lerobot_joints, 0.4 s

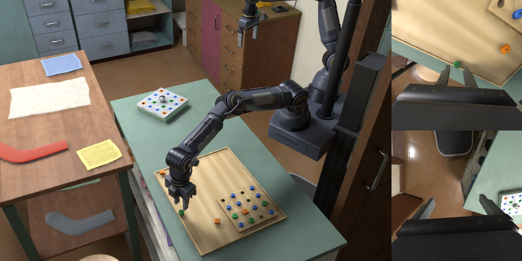R joints -33 32 5 75 -19 86 41, 446 -1 309, 0 0 -100, 0 100 0, 110. L joints 73 56 -50 30 43 82 -5, 113 827 69, 0 0 -100, -100 -1 0, 33. Torso joints 562. Base. Camera -536 1451 1157, 52 -57 -64, -74 -67 -1
{"right_j1.pos": -32.9, "right_j2.pos": 32.0, "right_j3.pos": 5.3, "right_j4.pos": 75.3, "right_j5.pos": -18.5, "right_j6.pos": 85.7, "right_j7.pos": 41.2, "right_grip.pos": 100, "left_j1.pos": 72.9, "left_j2.pos": 56.4, "left_j3.pos": -49.6, "left_j4.pos": 29.9, "left_j5.pos": 42.6, "left_j6.pos": 82.3, "left_j7.pos": -5.0, "left_grip.pos": 30, "t1.pos": 562.4, "forward.pos": 0.0, "left.pos": 0.0, "turn_left.pos": 0.0}

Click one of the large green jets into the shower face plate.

{"right_j1.pos": -32.9, "right_j2.pos": 32.0, "right_j3.pos": 5.3, "right_j4.pos": 75.3, "right_j5.pos": -18.5, "right_j6.pos": 85.7, "right_j7.pos": 41.2, "right_grip.pos": 100, "left_j1.pos": 74.0, "left_j2.pos": 58.1, "left_j3.pos": -49.4, "left_j4.pos": 28.4, "left_j5.pos": 43.3, "left_j6.pos": 81.9, "left_j7.pos": 0.3, "left_grip.pos": 30, "t1.pos": 562.4, "forward.pos": 0.0, "left.pos": 0.0, "turn_left.pos": 0.0}
